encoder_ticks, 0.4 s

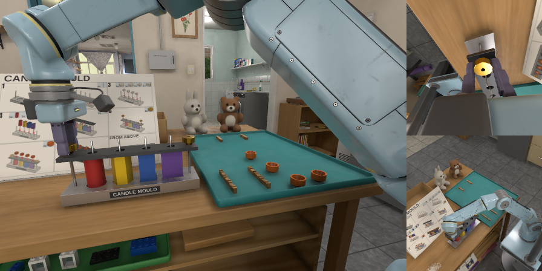R joints -47 38 17 70 -36 88 -48, 390 495 115, -1 0 -100, 100 -8 -1, 29. Torso joints 350. Base. Camera -26 321 232, 94 -23 -25, -24 -97 -1
1515,2477,2244,2841,1633,3053,1506,29,350,0,0,2048

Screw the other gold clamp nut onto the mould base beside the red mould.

1445,2490,2118,2801,1707,3066,2029,24,350,0,0,2048
